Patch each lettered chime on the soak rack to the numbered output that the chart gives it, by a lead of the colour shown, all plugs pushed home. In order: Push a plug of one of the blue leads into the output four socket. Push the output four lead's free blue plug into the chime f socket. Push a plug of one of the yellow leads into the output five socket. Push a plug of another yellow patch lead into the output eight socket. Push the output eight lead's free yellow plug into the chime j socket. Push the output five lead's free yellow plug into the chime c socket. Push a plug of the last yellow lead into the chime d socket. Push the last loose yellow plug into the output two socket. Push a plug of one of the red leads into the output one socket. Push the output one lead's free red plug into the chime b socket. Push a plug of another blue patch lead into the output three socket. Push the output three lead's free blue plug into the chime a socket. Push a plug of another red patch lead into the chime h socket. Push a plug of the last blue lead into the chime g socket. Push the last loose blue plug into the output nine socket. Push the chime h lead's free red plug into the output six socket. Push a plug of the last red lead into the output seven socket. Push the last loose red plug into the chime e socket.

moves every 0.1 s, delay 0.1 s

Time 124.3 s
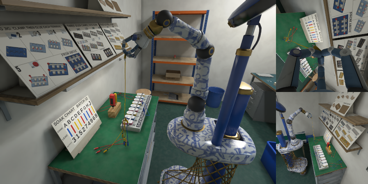C526 R483538446426564519472444578001t500491630i508502634m491502634e595538461

R502500509 B499509500
R502500508 B499508500
R502499507 B500507500
R501499506 B501506500
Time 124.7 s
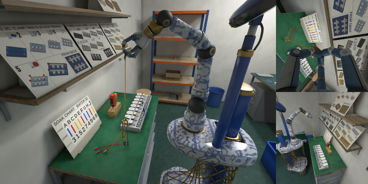C526 R483538446426564519472444578001t500491630i508502634m491502634e596538459

R500500504e501501506 B500505500
R502500503e500501506 B500504500
hold
hold
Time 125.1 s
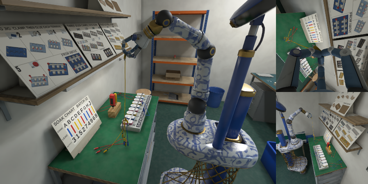C526 R483538445426564519472444578001t500491630i508502634m491502634e595538459

hold
hold
hold
hold
